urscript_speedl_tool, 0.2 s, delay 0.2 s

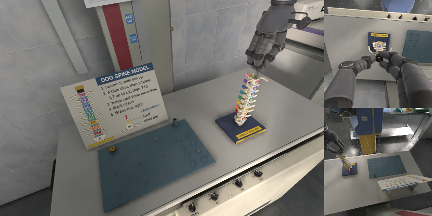R 325 288 520, 1 100 -1, -92 0 -38, 9, tips 0 -17 177, 15 16 178, -15 15 178. Base. Camera 616, -6 67 74, 100 9 0

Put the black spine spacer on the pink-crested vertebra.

speedl(in_tool([-0.001, -0.003, 0.026, 0.00, 0.00, 0.00]), a=5)
rq_move(255)
set_thumb([0.000, 0.000, 0.000])
set_index([0.000, 0.000, 0.000])
set_middle([0.000, 0.000, 0.000])
set_base([0.000, 0.000, 0.00])
